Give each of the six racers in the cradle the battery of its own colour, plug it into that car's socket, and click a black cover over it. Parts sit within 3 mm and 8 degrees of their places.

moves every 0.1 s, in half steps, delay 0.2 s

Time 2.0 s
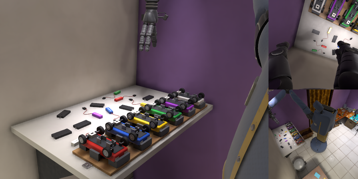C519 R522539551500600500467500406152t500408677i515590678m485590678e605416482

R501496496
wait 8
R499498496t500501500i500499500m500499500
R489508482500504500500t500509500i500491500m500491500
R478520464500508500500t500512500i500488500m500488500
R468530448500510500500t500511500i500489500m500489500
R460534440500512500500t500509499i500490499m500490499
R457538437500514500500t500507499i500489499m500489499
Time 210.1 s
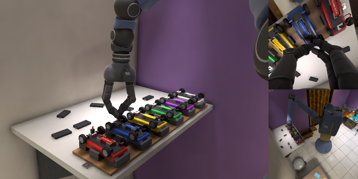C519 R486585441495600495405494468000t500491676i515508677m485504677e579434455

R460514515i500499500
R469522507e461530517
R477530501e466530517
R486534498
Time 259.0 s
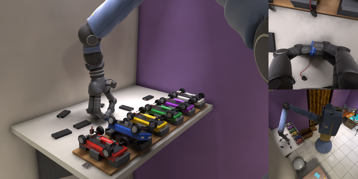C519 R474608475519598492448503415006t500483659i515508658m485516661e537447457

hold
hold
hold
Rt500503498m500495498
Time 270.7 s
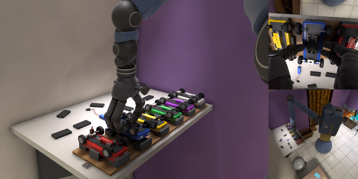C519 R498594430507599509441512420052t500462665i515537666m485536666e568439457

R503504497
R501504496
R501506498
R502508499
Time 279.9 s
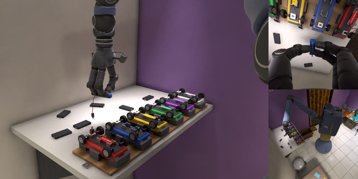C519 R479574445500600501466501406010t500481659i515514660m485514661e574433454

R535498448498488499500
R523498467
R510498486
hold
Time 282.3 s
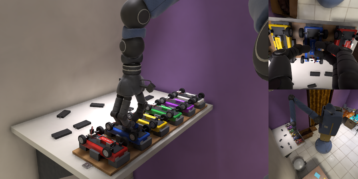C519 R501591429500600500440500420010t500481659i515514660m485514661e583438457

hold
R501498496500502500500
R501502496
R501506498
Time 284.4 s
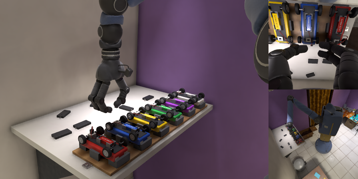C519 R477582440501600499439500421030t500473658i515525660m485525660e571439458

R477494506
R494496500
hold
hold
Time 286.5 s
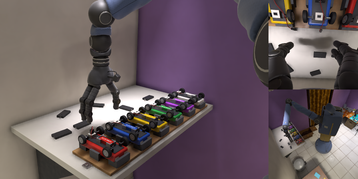C519 R473592457501600499439500421124t500425677i515572678m485572678e565448462

Rt500507500i500489500m500489500
Rt500508500i500488500m500489500
Rt500509500i500488500m500489500
Rt500509500i500488500m500488500
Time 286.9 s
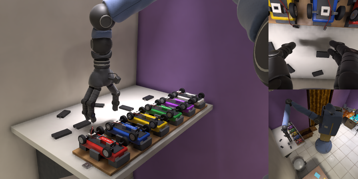C519 R473594459500600500439500421101t500433677i515557678m485557678e565448462

Rt500509500i500488500m500488500
Rt500509500i500488500m500488500
Rt500509500i500488500m500488500
Rt500509500i500488500m500488500
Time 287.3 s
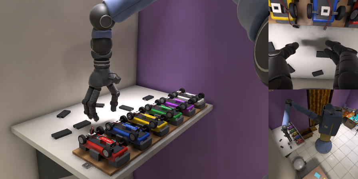C519 R473594459500600500439500421076t500444677i515543678m485543678e565448462

Rt500511500i500488500m500488500
Rt500512500i500494500m500489500
Rt500512500i500494500m500494500
R492498485t500513500i500496500m500496500
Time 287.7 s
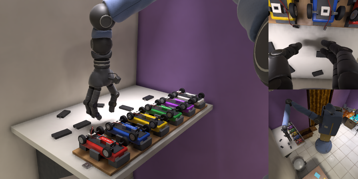C519 R473594459500600500439500421051t500456677i515530678m485530678e565448462

R478498468t500513500
R466498452t500505498i500495499m500495499
R461498444t500503500i500499500m500499500
R459498442t500502500
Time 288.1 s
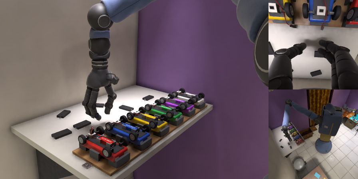C519 R468594453500600500439500421032t500471677i515526678m485525678e561450463

R459498444499502502500e455520503
R468498453m500501500
R478496464
R489496480
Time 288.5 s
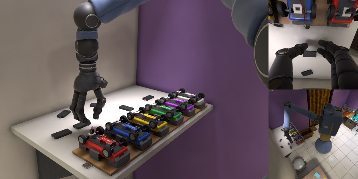C519 R461594443500600500438500421030t500472677i515525678m485525678e552453464

hold
hold
R518500503494500505500t500498500i500503500m500503500e528496504
R535506509488500511500t500496500i500505500m500505500e554484500
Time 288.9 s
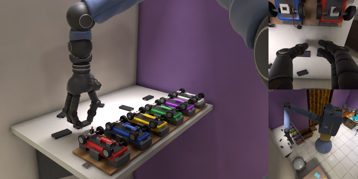C519 R458594440500600500438500421030t500472677i515525678m485525678e551454464

R547508512485500514500e573478499
R552510514483500516500e575474494
R553514512483500516500e573482495
R552518507483500514500e568498502
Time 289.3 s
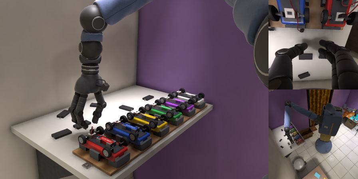C519 R465596441492599491439489422038t500469677i515529678m485530678e564448462

R542522498489500509500e546508506
R530524492
R515516492
hold
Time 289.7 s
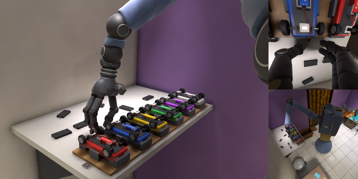C519 R475602442484597482440476423039t500469677i515530678m485530678e574448462

R503496497
hold
R502496499499500502500
hold
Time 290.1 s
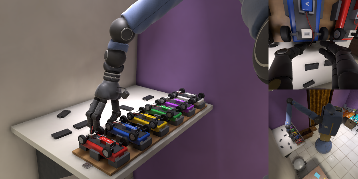C519 R475602442484597482440476423039t500469677i515530678m485530678e575448463

Rt500506500i500495500m500495500
R501498496
R501500496t500506500i500495500m500495500
R501500496t500506500i500495500m500495500
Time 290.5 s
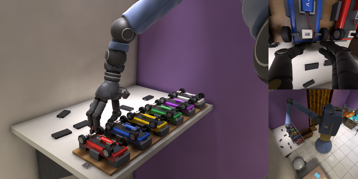C519 R475602442484597481441475423034t500471677i515528678m485528678e575448463

Rt500506500i500495500m500495500
Rt500506500i500495500m500495500
Rt500506500i500495500m500495500
Rt500506500i500495500m500495500
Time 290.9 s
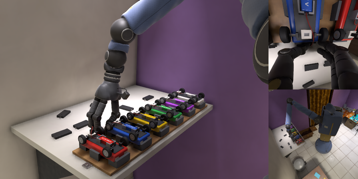C519 R475603441484597481441475423020t500479677i515521678m485522678e575448463

Rt500506500i500495500m500495500
R502496499498500501500t500506500i500494500m500495500
Rt500506500i500494500m500495500
R502496499498500501500t500506500i500494500m500495500
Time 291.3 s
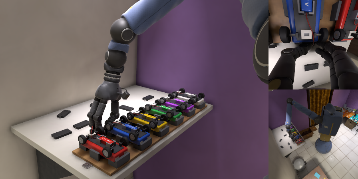C519 R475603441483597481441475424007t500486677i515516678m485516678e575448463

R502496499499500502500i500499500m500494500
R501496498499500502500t500500499i500500499m500494500
R501492498t500503498i500496498m500498499
R500486500t500510495i500490496m500495497
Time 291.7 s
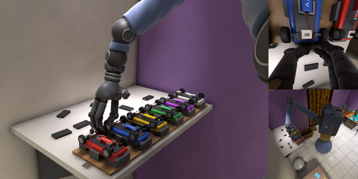C519 R475603441483596480441473424000t500491677i515514679m485511678e576448463

R500484500t500517493i500485495m500491495
Rt500519491i500482493m500488494
hold
R502496499t500515492i500480492m500491496
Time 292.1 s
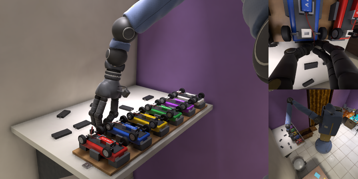C519 R475601441482596479441473424000t500495675i515514679m485506676e577447462

Rt500516491i500482492
hold
hold
R503482503503500497500
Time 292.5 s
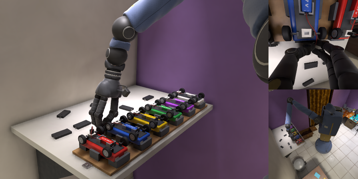C519 R475601441482596479441473424000t500495675i515514679m485505676e577447462

R505466510506498494500
R505466510509484497500
R503476503510466501500
R502488499509454505500
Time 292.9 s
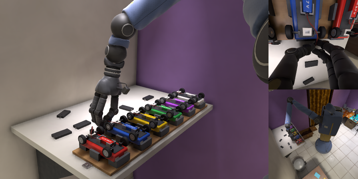C519 R476597443485597482442477422000t500495675i515514679m485505676e576443460

R501494498506448506500
R501496496506446508500e483488495
R499496496505448510500
R500496494507448511500
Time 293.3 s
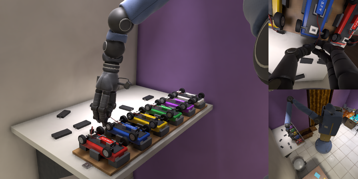C519 R476595443488598483477481404000t500495675i515514679m485505676e573439458

R499496496507448511500
R501496496508448509500
R504498495506448508500e481488492
R504500493505448510500
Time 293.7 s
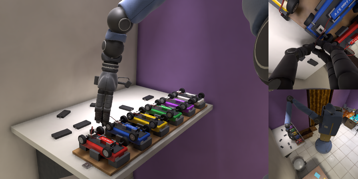C519 R475594443487598483516486402000t500495675i515514679m485505676e570436456

R504500495507448511500
R504498495507448511500
R504498495507448511500
R506500495507448511500
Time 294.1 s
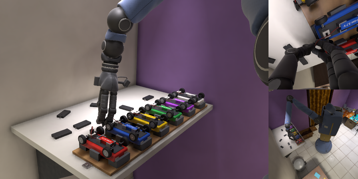C519 R475594442487598483553492416000t500495675i515514679m485505676e568433454

R506500495508446509500e480490492
R507502496508446509500
R507504496505448510500
R507502496505448510500
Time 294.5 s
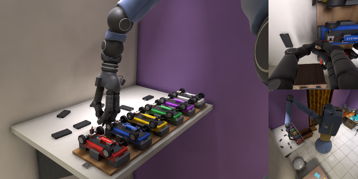C519 R475594441488598484579500439000t500495675i515513679m485505676e564430451

R507500496507448511500
R506500494507454511500e483494493
R504500495506464508500
R501500496503478505500
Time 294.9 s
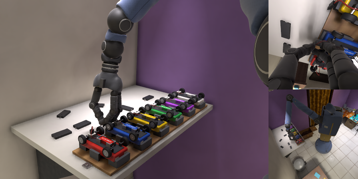C519 R476595441488598483596507472000t500495675i515514679m485504675e562427449

hold
hold
R502498499500500500500
hold
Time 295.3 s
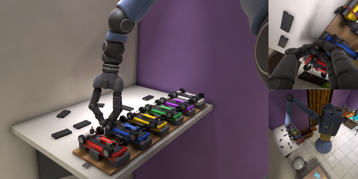C519 R476595440488598483598510485000t500495675i515514679m485504676e561426448

hold
hold
R502496499
hold
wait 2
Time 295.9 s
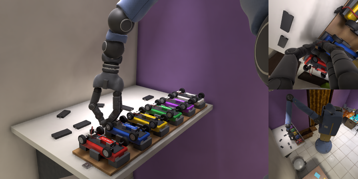C519 R476595440488598483598510485000t500495675i515514679m485504676e561426448

hold
Rt500513493i500484493m500494497
Rt500501497i500494496m500504499
Rt500485501i500506499m500516502
Rt500479502i500511500m500520503
Rt500478502i500513500m500520503
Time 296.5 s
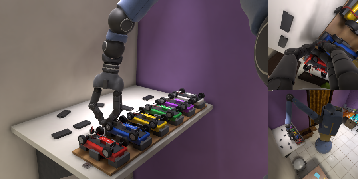C519 R476595440488598483598510485001t500488675i515515678m485509675e561426448

Rt500487501i500513500m500519503
Rt500496500i500512500m500518503
Ri500512501m500519504
Ri500511502m500519504
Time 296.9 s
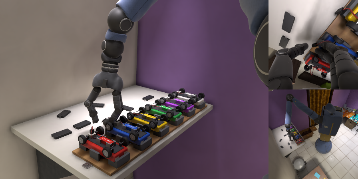C519 R475594441488598483598510486026t500472676i515522676m485518675e561426448

Rt500501500i500511502m500519504
Ri500511503m500520505
Rm500520505
R509504492i500510503m500521505
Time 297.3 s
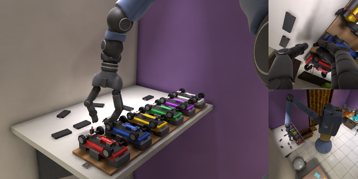C519 R475594441488598483599510486028t500473676i515525677m485521676e561426448

R506502495m500521505
R499500502m500521504
R491494508501500502500i500506501m500520504
R491492510i500502500
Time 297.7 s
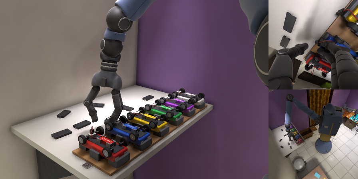C519 R474593442488598483599509486033t500473676i515531679m485526678e560426448

Ri500496499
R500500500i500493499m500507501
Ri500493499m500504501
Rm500502500
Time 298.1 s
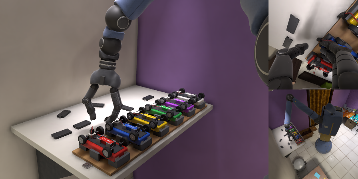C519 R473592443487598483598510486037t500473676i515530679m485536680e560426448

Rm500499500
Rm500498500
Rm500496500
Rm500495500
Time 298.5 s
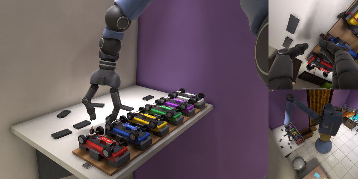C519 R473593443488598483598510486035t500473676i515526678m485535680e560426448

Rm500495499
Rm500494499
hold
R500496500m500497499
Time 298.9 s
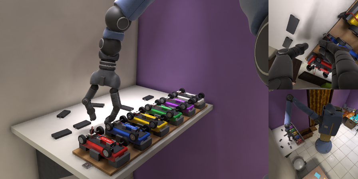C519 R473593443487598483598511486032t500473676i515526678m485529679e560426448

R493494502
R481492507
R470494510
R467496511501506498500
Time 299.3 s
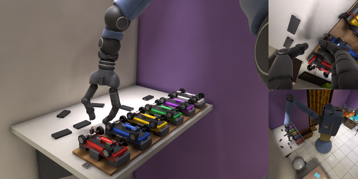C519 R471592444487598483598511486031t500473676i515526678m485526678e559427448

R482498511500528494500
R501498511499550489500
R509498511497562489500e504518514
R509498511498564487500
